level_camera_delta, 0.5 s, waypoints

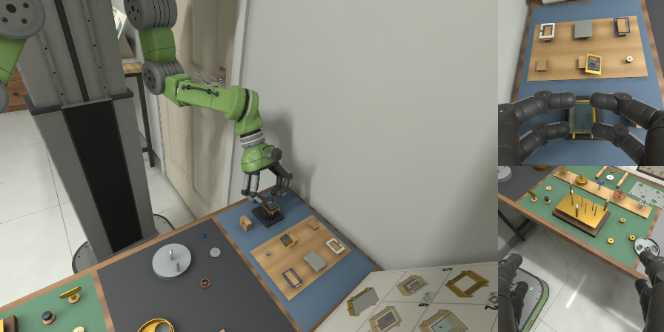R -560 388 187, 62 74 -27, -35 -5 -94, 126, tips 18 -74 147, 18 74 147, -18 74 147, -18 -74 147. L 117 462 462, 42 80 -42, -81 12 -57, 13, tips 18 16 129, 18 -13 128, -18 -19 130, -18 19 130. Base. Camera 527, 7 61 79, 99 -12 0

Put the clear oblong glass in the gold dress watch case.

R500500500 L499507500497501499501i500500500m500505498r500495498 B500500500
